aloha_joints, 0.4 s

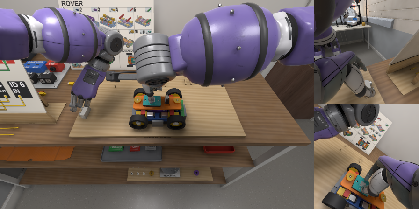R joints 126 21 -102 114 54 -83 99, 499 18 917, 0 0 -100, 100 -1 0, 7, tips 15 31 124, 15 62 125, 6 44 74, -10 40 66. L joints 126 22 -123 67 108 -112 -136, 503 264 887, 5 50 -86, 100 -9 0, 37, tips 15 -11 124, 15 -82 125, 6 -43 75, -10 -40 66. Torso joints 380. Base. Head 0 50. Camera 179 0 1255, 64 0 -77, 0 -100 0
[2.207, 0.393, -2.138, 1.171, 1.893, -1.948, -2.374, 0.38, 0.015, -0.011, 0.124, 0.015, -0.082, 0.125, 0.006, -0.043, 0.075, -0.010, -0.040, 0.066, 2.197, 0.370, -1.777, 1.988, 0.941, -1.447, 1.727, 0.07, 0.015, 0.031, 0.124, 0.015, 0.062, 0.125, 0.006, 0.044, 0.074, -0.010, 0.040, 0.066, 0.380, 0.000, 0.000, 0.000, 0.001, 0.874]

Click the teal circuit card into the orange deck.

[2.207, 0.393, -2.138, 1.171, 1.893, -1.947, -2.374, 0.39, 0.015, -0.010, 0.124, 0.015, -0.082, 0.125, 0.006, -0.043, 0.075, -0.010, -0.041, 0.067, 2.192, 0.370, -1.779, 1.987, 0.935, -1.445, 1.729, 0.08, 0.015, 0.031, 0.124, 0.015, 0.062, 0.125, 0.006, 0.044, 0.074, -0.010, 0.040, 0.066, 0.380, 0.000, 0.000, 0.000, 0.001, 0.873]
